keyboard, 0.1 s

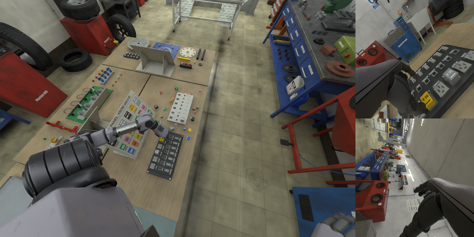R 507 494 -139, 95 30 -3, 19 -51 84, 96, tips 15 -12 123, 26 105 124, 5 106 125, -16 106 122, -40 102 103. L -107 818 293, 1 100 1, -89 1 46, 40, tips 15 -10 124, 24 -87 126, 5 -44 74, -11 -40 66, -27 -38 59. Base. Camera 1763, 0 87 49, 100 0 0

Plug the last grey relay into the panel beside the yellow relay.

L> d10 f5 w21 e2 x13 index 0 3 0
